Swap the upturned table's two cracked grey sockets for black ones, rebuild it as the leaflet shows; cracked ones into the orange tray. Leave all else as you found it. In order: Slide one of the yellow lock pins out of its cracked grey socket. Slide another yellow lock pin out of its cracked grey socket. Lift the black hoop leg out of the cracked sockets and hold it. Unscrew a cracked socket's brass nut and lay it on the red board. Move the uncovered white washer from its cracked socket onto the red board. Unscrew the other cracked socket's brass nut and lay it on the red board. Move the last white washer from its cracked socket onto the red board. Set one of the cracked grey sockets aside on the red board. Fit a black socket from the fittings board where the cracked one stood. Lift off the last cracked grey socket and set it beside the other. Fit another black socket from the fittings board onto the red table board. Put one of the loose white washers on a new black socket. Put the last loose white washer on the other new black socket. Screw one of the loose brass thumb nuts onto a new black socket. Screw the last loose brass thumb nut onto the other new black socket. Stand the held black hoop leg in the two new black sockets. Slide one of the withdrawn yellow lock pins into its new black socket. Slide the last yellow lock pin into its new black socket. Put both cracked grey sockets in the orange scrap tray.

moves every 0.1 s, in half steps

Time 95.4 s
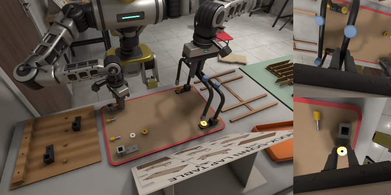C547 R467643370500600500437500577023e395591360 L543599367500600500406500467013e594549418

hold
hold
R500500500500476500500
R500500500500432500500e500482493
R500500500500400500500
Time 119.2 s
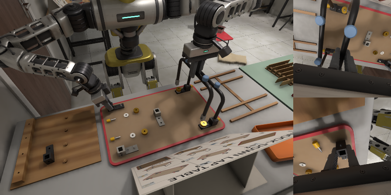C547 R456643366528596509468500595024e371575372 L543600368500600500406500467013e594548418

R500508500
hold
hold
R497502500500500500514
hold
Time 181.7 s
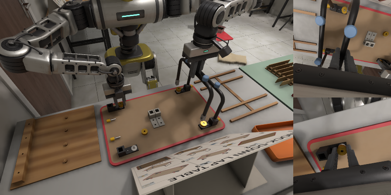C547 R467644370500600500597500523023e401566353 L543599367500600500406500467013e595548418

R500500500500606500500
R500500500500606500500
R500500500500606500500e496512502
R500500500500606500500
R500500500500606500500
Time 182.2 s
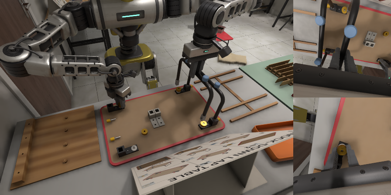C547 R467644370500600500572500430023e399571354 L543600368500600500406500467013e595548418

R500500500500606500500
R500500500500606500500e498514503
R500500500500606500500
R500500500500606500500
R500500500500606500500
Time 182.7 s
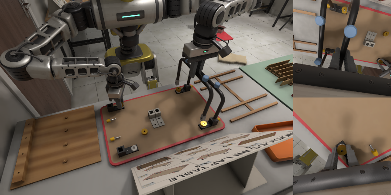C547 R467644370500600500480500402023e397576355 L543599367500600500406500467013e595548418

R500500500500606500500e498512503
R500500500500606500500
R500500500500606500500
R500500500500606500500
R500500500500608500500
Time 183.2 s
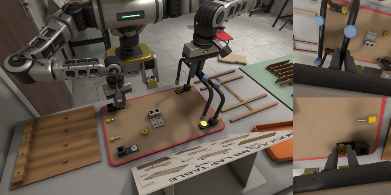C547 R467644370500600500407500464023e397580356 L543599367500600500406500467013e595548418

R500500500500608500500e496514505
R500500500500606500500
R500500500500606500500
R500500500500600500500
R500500500500564500500e498508503
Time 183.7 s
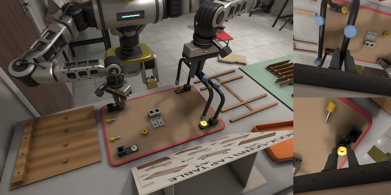C547 R467644370500600500415500553023e396585358 L543599367500600500406500467013e595548418

hold
R500500500500508500500
hold
hold
R500500500500504500515
hold
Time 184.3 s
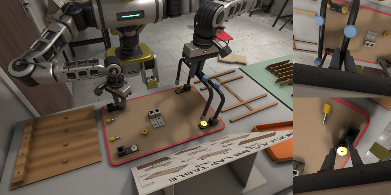C547 R467644370500600500418500557038e396585358 L543600368500600500406500467013e595548418

hold
hold
R500496500
R500480500
R500462497500498500500
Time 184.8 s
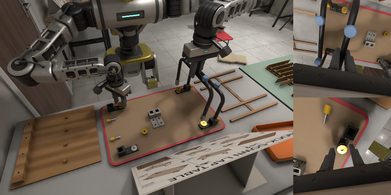C547 R467641370500600500418500557038e396585358 L543600367500600500406500467013e595548418

R500462490500488500500
R503474482500476500500
R505488469500460500500
R506496455500444500500
R506500445500430500500
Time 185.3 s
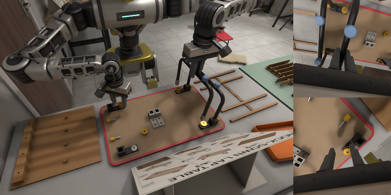C547 R468636363500600500405500531038e396580356 L543599368500600500406500467013e595548418

R507500440500424500500e505480494
R509500440500420500500e509480491
R510500438500420500500e513486492
R509500437500420500500e513486492
R506500438498420499500
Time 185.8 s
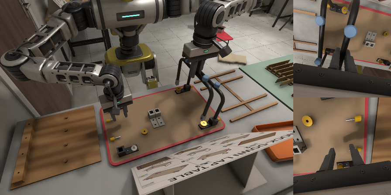C547 R470636346500600501409500459038e398576354 L543599367500600500406500467013e595548418

R508500439498420499500
R508500439500420500500
R508502439500420500500
R508502439498420499500
R509500437497420500500
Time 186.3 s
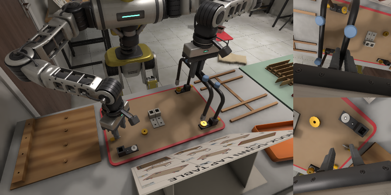C547 R472637328500600501469501405038e404574352 L543599367500600500406500467013e595548418

R508498439497420500500
R507500443500426500500e528490493
R507500450500434500500
R506500462498448499500
R503500472498464499500
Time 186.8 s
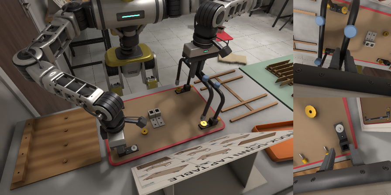C547 R474637314500600500528500404038e411573350 L543600367500600500406500467013e595548418

R501500486498480499500
R501500496
hold
R500500500
R500502500
R500516500
R500530500
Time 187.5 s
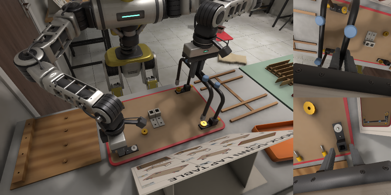C547 R474637313501600500533500406038e412574350 L543599368500600500406500467013e595548418

R500534500
R500530500
R500518500
hold
hold
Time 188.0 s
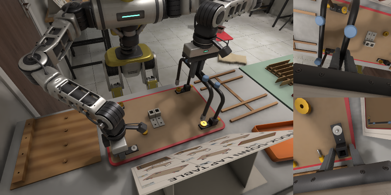C547 R474644313501600500533500406038e413577351 L543599368500600500406500467013e595548418

hold
R500500500500500503462
R499500502
R500500503500500500500
hold
hold
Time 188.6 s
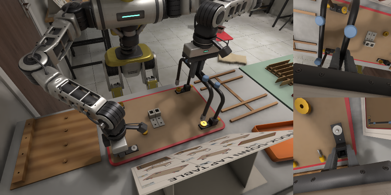C547 R474644313500600500533500406024e413577351 L543600367500600500406500467013e595548418

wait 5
R500500500500500500514
hold
hold
hold
R500488500
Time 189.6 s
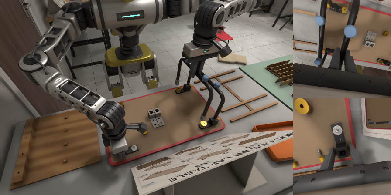C547 R474644313500600500533500406038e413577351 L543599368500600500406500467013e595548418

R500470503
R507464508500496500500
R517472517500488500500
R532482531500480500500e512486497
R547492547500472500500e526490494
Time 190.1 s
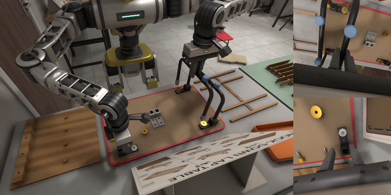C547 R476638316500600500539500408038e414574350 L543599367500600500406500467013e595548418

R559500558500466500500
R563502563500462500500
R556502559500464500500
R547502547500472500500
R532508531502482501500
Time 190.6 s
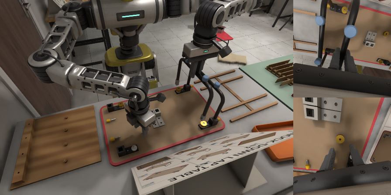C547 R492637331500600499566500425038e423574350 L543600368500600500406500467013e595548418

R515516516502490501500
R505516506501496498500
hold
R500502500
hold
hold
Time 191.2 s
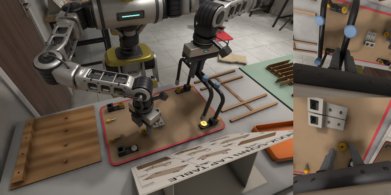C547 R495640335500600500571500429038e425576350 L543599368500600500406500467013e595548418

R500514500
R500528500
R500530500
R499526502
hold
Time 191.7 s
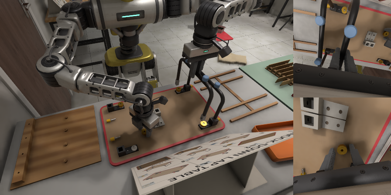C547 R495646335500600500570500429038e426579350 L543599368500600500406500467013e595548418

R500504500
hold
hold
R500500500500500500462
hold
hold
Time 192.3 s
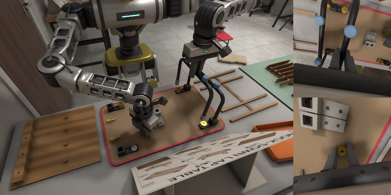C547 R495647335500600500570500429025e426579350 L543599368500600500406500467013e595548418

hold
R500488500
R500466500
R496458492500494500500e494474495
R490464483500488500500e494474495
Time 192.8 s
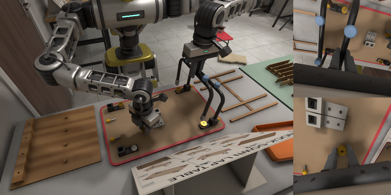C547 R495641334500600500572500430024e425576350 L543599368500600500406500467013e595548418

R482480467500476500500
R471492449500462500500
R467498441500456500500
R468498442498458499500
R477502453497468500500
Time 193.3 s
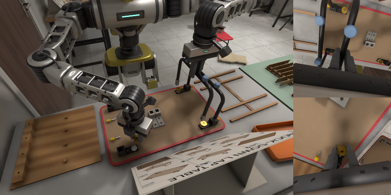C547 R487638321500600500590500457024e422574350 L543600367500600500406500467013e595548418

R486508472499480502500
R492510487500488500500
hold
hold
hold
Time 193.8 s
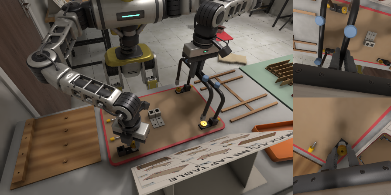C547 R485640317500600500594500467024e421574350 L543599368500600500406500467013e595548418

hold
hold
R500508500
R502516501
R502518501
R500514500
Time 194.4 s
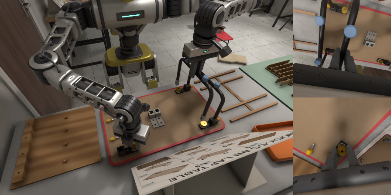C547 R486643317500600500594500467024e422576350 L543600367500600500406500467013e595548418

hold
hold
R500502500500544500500
R500502500500588500500e504496498
R500502500500604500500
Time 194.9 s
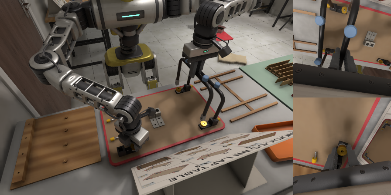C547 R485643317500600500579500439024e422576350 L543600368500600500406500467013e595548418

R500502500500604500500
R500502500500604500500
R500502500500606500500
R500502500500606500500e503502500
R500502500500604500500
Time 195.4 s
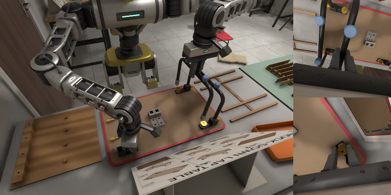C547 R485643317500600500492500400024e422577350 L543599368500600500406500467013e595548418

R500502500500604500500
R500502500500606500500
R500502500500606500500e499506502
R500502500500604500500
R500502500500604500500
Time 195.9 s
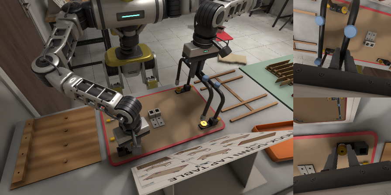C547 R485643317500600500408500461024e422579350 L543600368500600500406500467013e595548418

R500502500500606500500e500502500
R500502500500606500500
R500502500500604500500
R500502500500604500500
R500502500500606500500e499504502
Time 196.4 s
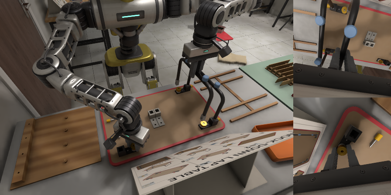C547 R485643317500600500417500556024e422581351 L543599368500600500406500467013e595548418

R500502500500606500500
R500502500500604500500
R500502500500604500500
R500502500500598500500e499504502
R500502500500562500500
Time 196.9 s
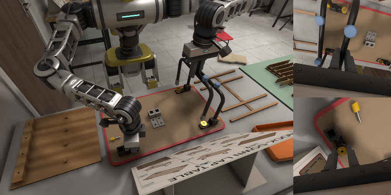C547 R485643317500600500490500599024e422582351 L543599368500600500406500467013e595548418

hold
hold
hold
R500502500500500500510
R500502500500500500509
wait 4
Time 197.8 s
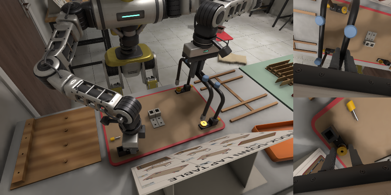C547 R485644317500600500500500600033e422582351 L543600368500600500406500467013e595548418

hold
hold
R500498500500474500500
R500498500500430500500
R500500500500400500500
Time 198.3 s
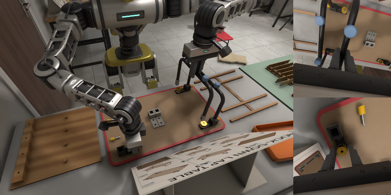C547 R485644317500600500466500594033e422582351 L543599368500600500406500467013e595548418

R500500500500390500500e500488497
R500500500500388500500
R500500500501390498500
R500500500500390500500
R500500500500390500500e498488499
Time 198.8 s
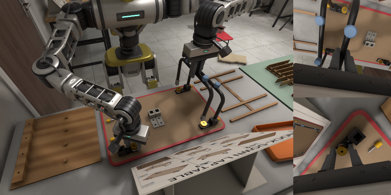C547 R485644317500600500404500528033e422580351 L543599367500600500406500467013e595548418

R500498500500388500500
R498498499500388500500
R500500500500390500500
R500500500500390500500
R500500500500390500500e501492498
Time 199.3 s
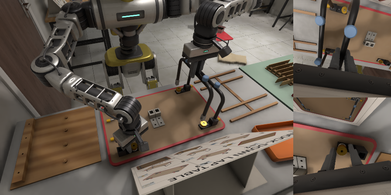C547 R485643317500600500436500423033e422579350 L543599368500600500406500467013e595548418

R500500500500390500500
R500500500500390500500
R500500500500388500500e501492498
R500500500500388500500
R501500498500390500500
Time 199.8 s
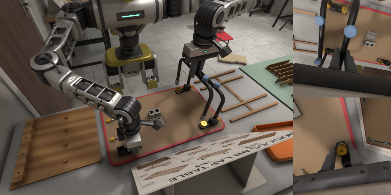C547 R485643317500600500535500406033e422577350 L543600368500600500406500467013e595548418

R502500501500390500500
R500500500500390500500e501492498
R500500500500390500500
R500498500500388500500
R500500500500388500500
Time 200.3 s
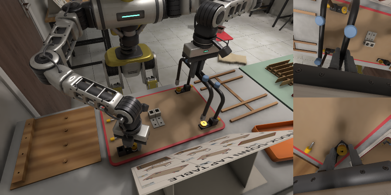C547 R485643317500600500599500483033e422576350 L543599368500600500406500467013e595548418

R500500500498390499500e498494499
R500500500498390499500
R500500500500390500500
R500500500500414500500
R500500500500458500500
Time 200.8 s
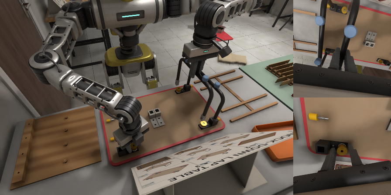C547 R485643317500600500577500564033e422575350 L543600367500600500406500467013e595548418

hold
hold
R500500500500500500467
hold
hold
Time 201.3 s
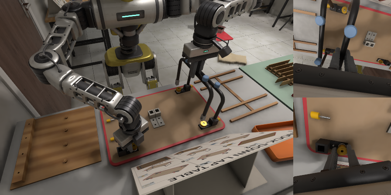C547 R485643317500600500573500568025e422575350 L543600368500600500406500467013e595548418

hold
R500500500500508500500
R500500500500544500500e500498500
R500500500500582500500
R500500500500600500500
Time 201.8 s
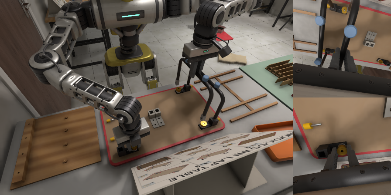C547 R485643317500600500595500532024e422575350 L543599367500600500406500467013e595548418

R500500500500602500500e500498500
R500500500500602500500
R500500500500602500500
R500500500500604500500
R500500500500604500500e500500500
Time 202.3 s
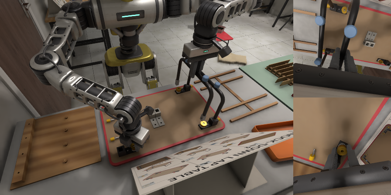C547 R485643317500600500580500440024e422576350 L543600368500600500406500467013e595548418

R500500500500602500500
R500500500500602500500
R500500500500604500500
R500500500500604500500e500500500
R500500500500602500500
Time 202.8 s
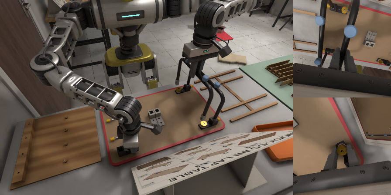C547 R485644317500600500505500400024e422577350 L543599368500600500406500467013e595548418

R500500500500602500500
R500500500500604500500
R500500500500604500500e500502500
R500500500500602500500
R501500498500602500500
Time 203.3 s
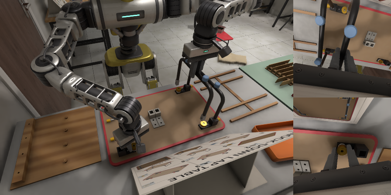C547 R485644317500600500415500447024e422578350 L543600368500600500406500467013e595548418

R501500498500602500500
R501500498500604500500e499502502
R500500500500604500500
R498500499500602500500
R498500499500602500500
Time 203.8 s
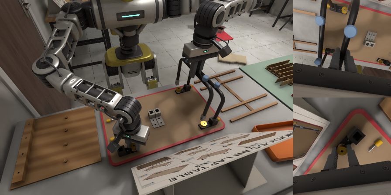C547 R485644317500600500409500540024e422580351 L543599368500600500406500467013e595548418

R498500499500604500500e500502500
R498500499500604500500
R498500499500602500500
R498500499500602500500
R498500499500596500500e500502500
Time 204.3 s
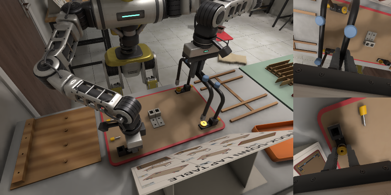C547 R485644317500600500481500598024e422582351 L543600368500600500406500467013e595548418

R498500499500560500500
R498500499500522500500
hold
hold
R498500499500498500510
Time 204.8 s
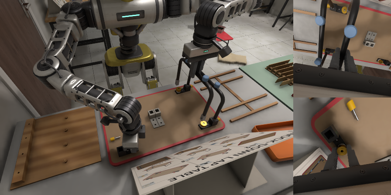C547 R485644317500600500499500600024e422582351 L543599368500600500406500467013e595548418

R498500499500498500508
hold
hold
R502500501500492500500
R502500501500454500500
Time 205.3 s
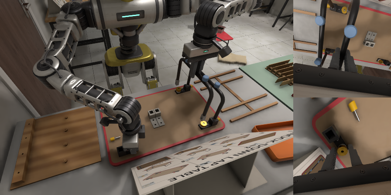C547 R485644317500600500497500600032e422582351 L543599367500600500406500467013e595548418

R500500500500412500500
R500498500500392500500
R500500500500390500500e500488497
R500500500500390500500
R500500500500390500500
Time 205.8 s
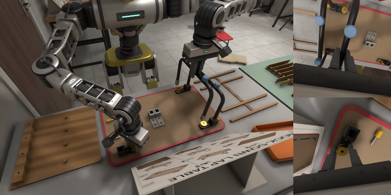C547 R485644317500600500412500547033e422580351 L543600368500600500406500467013e595548418

R500500500500390500500
R500500500500390500500
R500500500500388500500e502488497
R500500500500388500500
R500498500500390500500
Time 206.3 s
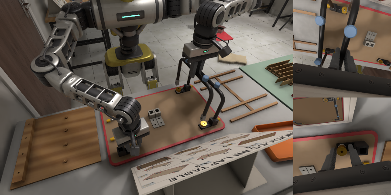C547 R485644317500600500415500447033e422578350 L543600368500600500406500467013e595548418

R500500503500390500500
R500500500500388500500e504492498
R500500500499390502500
R500500500500390500500
R499500502500388500500
